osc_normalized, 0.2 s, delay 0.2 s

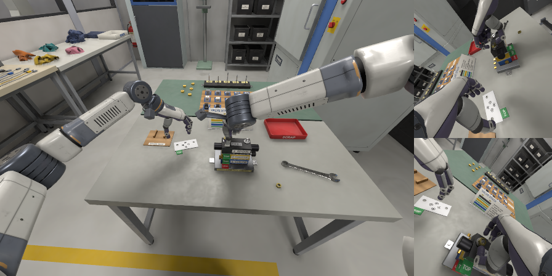R 561 -97 123, 0 0 -100, 99 -12 0, 15, tips 17 26 106, 17 68 108, 7 44 74, -10 41 66, -22 39 59. L 622 95 110, 0 0 -100, -33 94 0, 70, tips 15 -4 125, 21 -90 126, 4 -90 125, -12 -90 122, -27 -91 109. Base. Head -2 43. Camera 132 -3 533, 73 -3 -68, -4 -100 0

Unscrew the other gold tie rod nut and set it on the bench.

[-0.006, 0.002, 0.002, -0.009, -0.008, -0.667, 0.69, 0.000, 0.000, 0.000, 0.000, 0.000, 0.000, 0.000, 0.000, 0.000, 0.000, 0.000, 0.000, 0.000, 0.000, 0.000, 0.000, 0.000, 0.000, 0.000, 0.000, 0.000, -0.47, 0.000, 0.000, 0.000, 0.000, 0.000, 0.000, 0.000, 0.000, 0.000, 0.000, 0.000, 0.000, 0.000, 0.000, 0.000, 0.000, 0.000, 0.000, 0.000, 0.000]
